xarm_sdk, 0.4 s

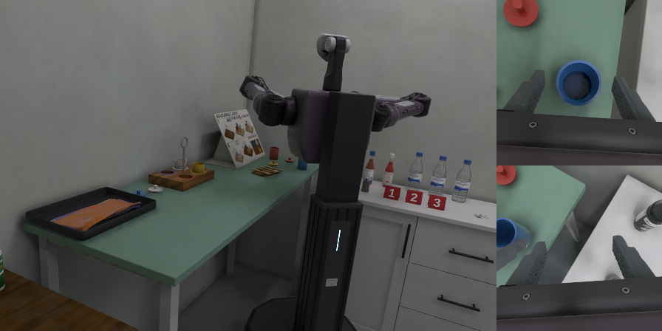R 460 -257 154, 54 -3 -84, -5 -100 0, 77. L 512 -119 80, 45 -31 -84, -56 -83 0, 79. Base. Camera -1274 655 489, 94 -25 -25, -23 -97 8
right.set_servo_cartesian([460.3, -256.6, 154.4, -180.0, -32.9, -3.2])
right.set_gripper_position(593)
left.set_servo_cartesian([511.9, -118.5, 80.2, 179.8, -32.9, -34.3])
left.set_gripper_position(610)
base.move(0.0, 0.0, 0.0)

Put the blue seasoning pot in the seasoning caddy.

left.set_servo_cartesian([516.9, -121.8, 56.3, 179.8, -32.9, -34.3])
base.move(-0.1, -0.1, 0.0)
